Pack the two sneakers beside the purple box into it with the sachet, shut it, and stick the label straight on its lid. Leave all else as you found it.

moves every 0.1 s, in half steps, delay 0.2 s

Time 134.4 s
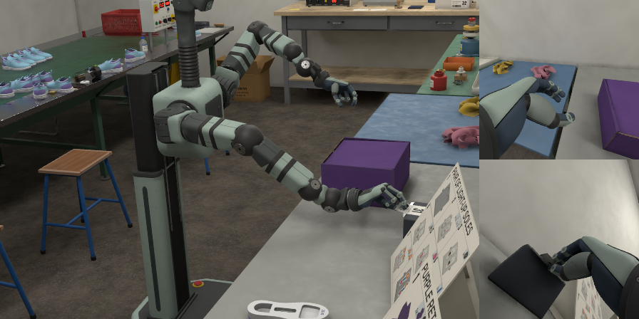C519 R597687666578545456540411478000t513533604i520542606m505543605r492534549e495645705 L583655817519571432403503475032t512482604i520439605m505438605r492466556e510601898

R506460494 L514498490506530480500t500496500i500505500m500505500
R505456496r500501499 L514498490504530479500t500496500i500505500m500505500
R502450497503500502500 L515500491504530479500t500496500i500505500m500505500
R496436502505500508500 L515498491504530479500t500496500i500505500m500505500
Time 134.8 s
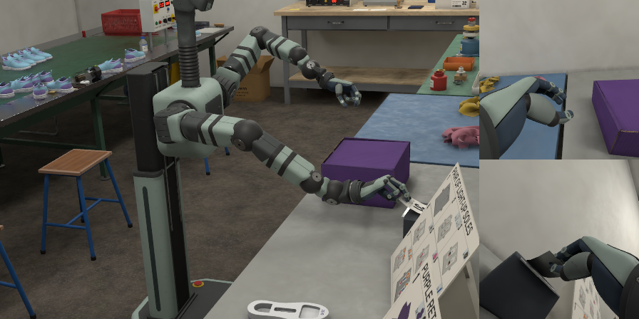C519 R599680665577546456540411478000t513533604i520542605m505543605r491535548e494641705 L586655815515571431401516495021t513478604i520444605m505444605r492466556e511607901

R492426512505498510500e474436485 L515498491504530479500t500496500i500505500m500505500
R489434536505496510500e475434491 L513498491504530479500t500495500i500505500m500505500
R489452562505496508500e480440501 L514498490504530479500t500495500i500505500m500505500
R491468587502494504500 L514498490504528479500t500495500i500506500m500505500
